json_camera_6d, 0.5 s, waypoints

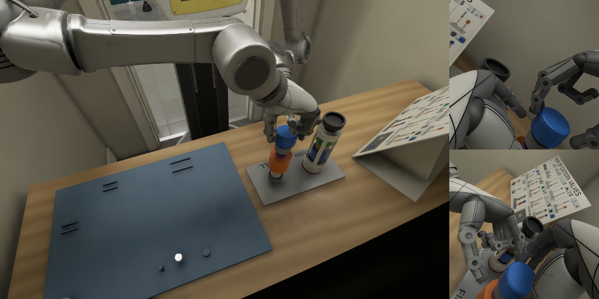R 137 -37 518, 4 61 79, 97 -21 12, 53, tips 13 16 134, 25 85 136, 7 85 135, -11 43 71. L 153 -45 562, -35 91 -23, -92 -28 26, 34, tips 13 -16 134, 16 -85 136, 6 -47 80, -11 -43 72. Base. Camera 600, -3 -61 -79
{"right": {"position": [0.137, -0.037, 0.518], "rotation": [-0.235, -0.761, 0.604, 0.971, -0.207, 0.116], "gripper": 0.053, "thumb": [0.013, 0.016, 0.134], "index": [0.025, 0.085, 0.136], "middle": [0.007, 0.085, 0.135], "ring": [-0.011, 0.043, 0.071]}, "left": {"position": [0.153, -0.045, 0.562], "rotation": [-0.170, -0.307, -0.937, -0.923, -0.284, 0.260], "gripper": 0.034, "thumb": [0.013, -0.016, 0.134], "index": [0.016, -0.085, 0.136], "middle": [0.006, -0.047, 0.080], "ring": [-0.011, -0.043, 0.072]}, "base": [0.000, 0.000, 0.000]}

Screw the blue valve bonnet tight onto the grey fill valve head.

{"right": {"position": [0.136, -0.036, 0.518], "rotation": [-0.234, -0.762, 0.604, 0.971, -0.207, 0.116], "gripper": 0.053, "thumb": [0.013, 0.016, 0.134], "index": [0.026, 0.086, 0.136], "middle": [0.007, 0.085, 0.135], "ring": [-0.011, 0.044, 0.071]}, "left": {"position": [0.142, -0.015, 0.555], "rotation": [-0.169, -0.304, -0.937, -0.923, -0.285, 0.259], "gripper": 0.033, "thumb": [0.013, -0.016, 0.134], "index": [0.017, -0.085, 0.136], "middle": [0.007, -0.047, 0.081], "ring": [-0.011, -0.043, 0.072]}, "base": [0.000, 0.000, 0.000]}
